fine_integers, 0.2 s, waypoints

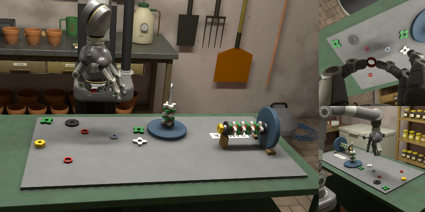R 546 -14 188, 0 -1 -100, 39 92 0, 21, tips 0 -25 158, 30 104 171, 0 20 160, -30 104 171. Base. Camera 1807 -28 713, -89 19 -41, 16 98 9
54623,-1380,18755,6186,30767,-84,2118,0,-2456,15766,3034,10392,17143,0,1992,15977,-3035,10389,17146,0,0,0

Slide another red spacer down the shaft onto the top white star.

54577,3463,21045,5248,30967,47,667,0,-2263,15649,3034,10425,17119,0,1672,15832,-3034,10428,17124,-21,1,-1
